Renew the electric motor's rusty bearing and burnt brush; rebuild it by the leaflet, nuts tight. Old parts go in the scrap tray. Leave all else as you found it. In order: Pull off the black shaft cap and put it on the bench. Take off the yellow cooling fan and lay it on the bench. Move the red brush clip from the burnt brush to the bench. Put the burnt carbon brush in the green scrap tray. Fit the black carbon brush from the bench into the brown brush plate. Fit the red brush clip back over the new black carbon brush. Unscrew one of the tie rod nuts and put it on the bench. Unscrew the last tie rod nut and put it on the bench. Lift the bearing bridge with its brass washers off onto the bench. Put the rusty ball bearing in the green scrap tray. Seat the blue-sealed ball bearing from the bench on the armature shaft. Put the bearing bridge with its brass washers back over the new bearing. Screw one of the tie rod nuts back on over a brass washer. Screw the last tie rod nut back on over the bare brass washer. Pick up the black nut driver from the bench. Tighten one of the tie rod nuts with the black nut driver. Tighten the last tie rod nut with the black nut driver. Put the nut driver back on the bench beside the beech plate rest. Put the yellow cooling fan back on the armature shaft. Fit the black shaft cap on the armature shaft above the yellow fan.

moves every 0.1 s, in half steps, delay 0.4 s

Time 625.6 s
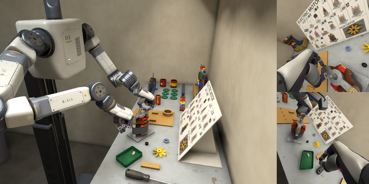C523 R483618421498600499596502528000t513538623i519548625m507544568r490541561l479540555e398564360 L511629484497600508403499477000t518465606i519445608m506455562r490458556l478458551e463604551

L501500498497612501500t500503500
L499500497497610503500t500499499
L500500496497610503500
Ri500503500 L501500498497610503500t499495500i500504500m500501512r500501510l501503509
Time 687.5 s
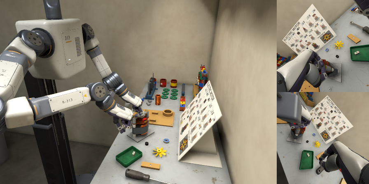C523 R483618421498600499596502528000t513538623i519548625m507544568r490541561l479540555e398564360 L494629467501600506401500513000t518464606i518444608m507456564r491459558l479460553e454610544

L500502500t500499500i500501500m500501501l500501501
Lt500502500i500498500r501500500
Lt500504501i499496500
hold
Lt500501500i500496500m500500502r500501502l501500502
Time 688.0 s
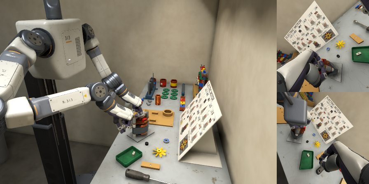C523 R483618421498600499596502528000t513538623i519548625m507544568r490541561l479540555e398564360 L494629467501600507401500513000t518465606i519444608m507456563r490458557l478459552e454609544

L500500500500520500500m500500506r499500504l501502503
L501500498500560500500r499501503l501501505e530482561
L503500499500594500500m500500506r500501506
Ri500503500 L504498501500608500500m499500505r500501505l500500503
Ri500503500 L500500500498612499500r500500504
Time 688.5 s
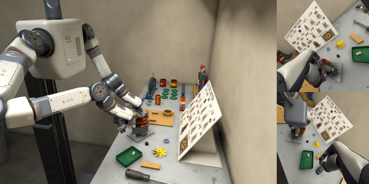C523 R483618421498600499596502528000t513538623i519548625m507544568r490541561l479540555e398564360 L494630467501600507401500513005t518467606i518439608m507457565r491459558l479460553e454609545

L499498497497612501500l500500502
Ri500502500 L500500496497612501500m500500501r500500501
L501498496499610502500
L501498498499610502500t500496501i500505500
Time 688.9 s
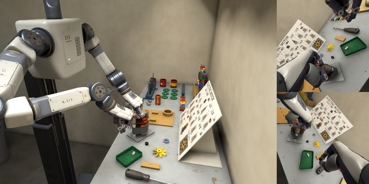C523 R483618421498600499596502528000t513538623i519548625m507544568r490541561l479540555e398564360 L494630467505600506428499570004t518467606i518438608m506457572r490460564l479461558e464602563

L501498498497612501500
L501498498497592503500t500496500i500505500
L501498498497552501500t500500499i500501499
L501500498499498502500i501503498
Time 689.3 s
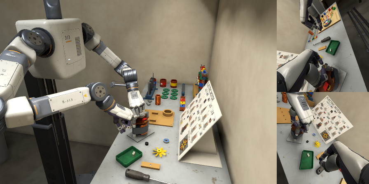C523 R483618421498600499596502528000t513538623i519548625m507544568r490541561l479540555e398564360 L494630466507600501498499600004t518467606i518438608m506457574r490460566l479461559e479588569

L499502502502442501500t500499498i501504497m500500498r500499498l500500498
L499500504502406501500m500500497r500500497e460534532
L499500504500390500500i500504499m500500497l501500497
L501500503498388499500t501497499m500500497r500500497
